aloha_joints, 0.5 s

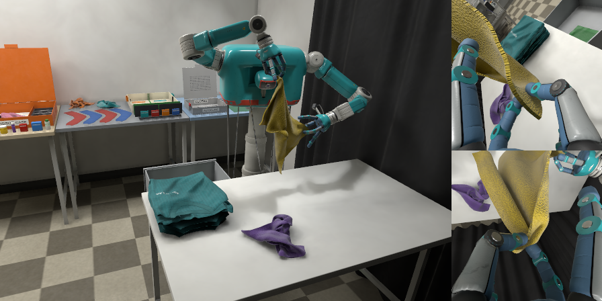R joints 96 46 -58 96 100 -81 10, 474 -49 1381, 22 41 -89, 41 79 46, 1, tips 0 -8 120, 80 0 120, 0 7 119, -83 0 119. L joints 24 54 -39 112 108 -45 31, 386 126 1110, 8 -91 -42, -100 -10 2, 0, tips 0 7 120, 76 0 122, 0 -6 119, -83 0 119. Torso joints 655. Base. Camera 1773 -472 1615, -91 15 -39, 15 99 3
[0.419, 0.942, -0.684, 1.953, 1.891, -0.786, 0.548, 0.00, 0.000, 0.007, 0.120, 0.076, 0.000, 0.122, 0.000, -0.006, 0.119, -0.083, 0.000, 0.119, 1.669, 0.810, -1.005, 1.667, 1.748, -1.410, 0.180, 0.01, 0.000, -0.008, 0.120, 0.080, 0.000, 0.120, 0.000, 0.007, 0.119, -0.083, 0.000, 0.119, 0.655, 0.000, 0.000, 0.000]

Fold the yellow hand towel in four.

[0.480, 1.190, -0.682, 2.108, 1.798, -0.864, 0.791, 0.00, 0.000, -0.008, 0.109, 0.076, 0.000, 0.122, 0.000, 0.018, 0.100, -0.085, 0.000, 0.117, 1.679, 0.781, -1.076, 1.743, 1.683, -1.422, 0.473, 0.00, 0.000, 0.009, 0.107, 0.079, 0.000, 0.121, 0.000, -0.017, 0.101, -0.085, 0.000, 0.117, 0.655, 0.000, 0.000, 0.000]
